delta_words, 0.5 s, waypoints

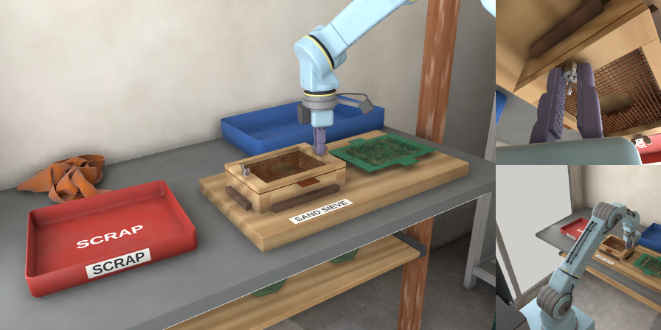R 128 334 830, 0 100 -1, 9 -1 -100, 12. Camera 1230, -3 40 92, 100 7 0

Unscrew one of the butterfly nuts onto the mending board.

R right 1 ccw 3 open 31
